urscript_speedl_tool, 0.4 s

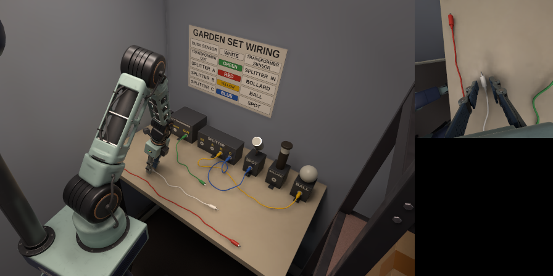R -208 829 849, -23 97 12, 48 1 88, 32. Base. Camera 857, 3 60 80, 100 -6 0

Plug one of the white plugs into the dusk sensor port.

speedl(in_tool([-0.004, 0.000, 0.012, 0.00, 0.00, 0.00]), a=5)
rq_move(195)
set_base([0.000, 0.000, 0.000])
